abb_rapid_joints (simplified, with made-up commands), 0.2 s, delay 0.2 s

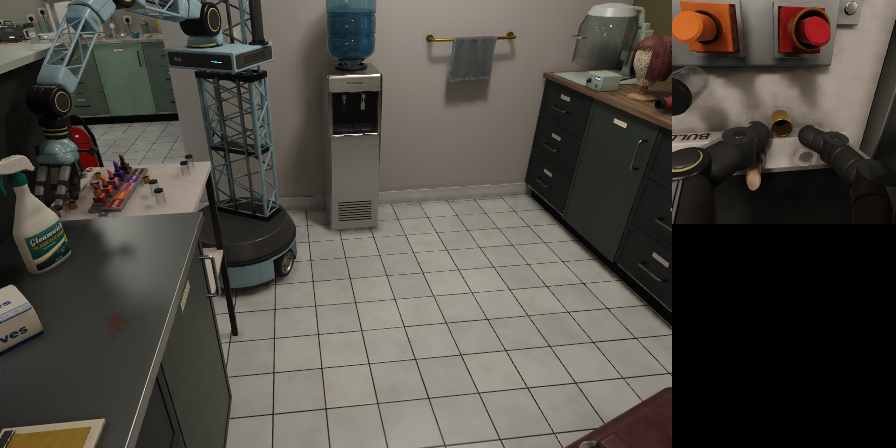R joints -6 70 7 59 -10 43 -13, 952 152 902, 13 1 -99, 87 48 13, 26, tips 0 -26 176, 30 125 157, 0 24 178, -30 122 159. Torso joints 660. Base. Camera 1719 1396 1486, -78 -37 -50, -41 91 -2
MoveAbsJ [-6.4,69.8,7.1,59.5,-10.2,43.5,-13.2], v10, fine, tool0;
g_MoveTo 26.5;
Set_thumb [0.0,-25.9,176.0];
Set_index [30.3,124.7,157.0];
Set_middle [0.0,23.9,177.9];
Set_ring [-30.3,122.4,159.1];
Set_torso [660.2];
Set_base [0.0,0.0,0.0];

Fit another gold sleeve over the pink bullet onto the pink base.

MoveAbsJ [-6.5,71.1,7.0,58.8,-10.3,42.8,-13.2], v30, fine, tool0;
g_MoveTo 17.3;
Set_thumb [0.0,-20.9,176.0];
Set_index [30.3,125.0,157.1];
Set_middle [0.0,18.9,177.9];
Set_ring [-30.3,124.4,157.1];
